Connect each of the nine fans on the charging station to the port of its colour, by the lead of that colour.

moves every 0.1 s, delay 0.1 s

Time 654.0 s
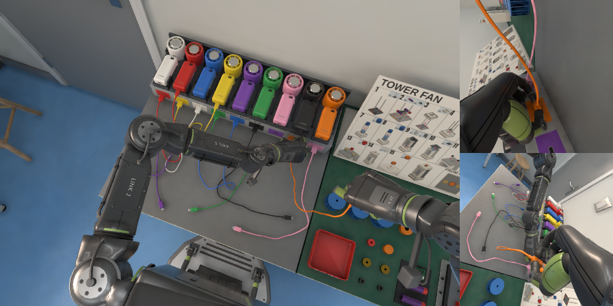C572 R566661277509598515415500553001t518535607i518558608m507545563r490543556l478542551e618645201 L555730336530559575407499538005t520468607i519441608m507455562r490457556l478459551e450666315

L500500514
hold
L501499512501498501500
hold
hold
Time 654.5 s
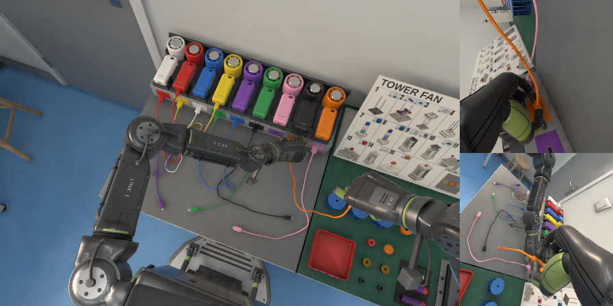C572 R566661276509598515415500553001t518535607i518558608m507545563r490543556l478542551e618645201 L555730336530560575407500538005t520467607i519440608m507455562r490457556l478459551e450666315

hold
L500499505500499499500
L499498499499499498500
L499498496500499501500
L499498495501499504500
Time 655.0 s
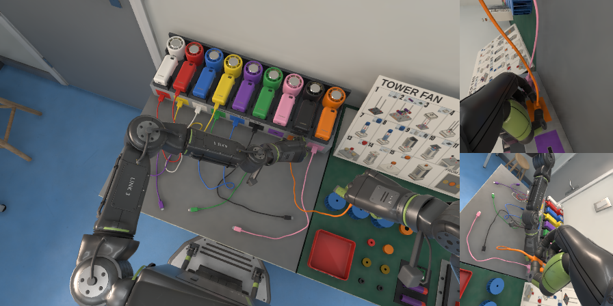C572 R567661278509598515415500553001t518535607i518558608m507545563r490543556l478542551e618645201 L555730336529560575407500537004t519467607i519440608m507455562r490457556l478459551e450666315

L499498494500500501500
L499498495498500496500
Li506528477
hold
L499498495500501499500
